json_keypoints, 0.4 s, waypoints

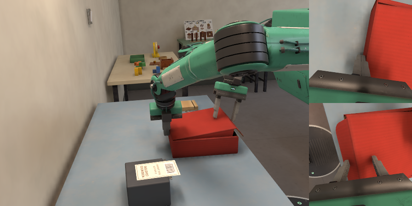R 371 -2 91, 25 17 -95, 97 0 25, 60. L 591 16 54, 0 -25 -97, -100 0 1, 0. Base. Camera 645 960 492, -2 -95 -32, -100 4 -6
{"right": {"points": [341.4, -22.7, 205.8, 332.9, -2.0, 81.3, 410.0, -1.9, 101.6]}, "left": {"points": [592.0, 46.3, 169.9, 581.4, 15.8, 53.9, 601.4, 15.9, 53.7]}, "base": [0.0, 0.0, 0.000]}

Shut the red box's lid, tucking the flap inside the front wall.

{"right": {"points": [340.2, -22.5, 194.9, 331.4, -1.8, 70.4, 408.7, -1.7, 90.6]}, "left": {"points": [591.9, 46.2, 169.9, 579.0, 15.8, 53.9, 603.6, 15.9, 53.7]}, "base": [0.1, 0.1, 0.000]}
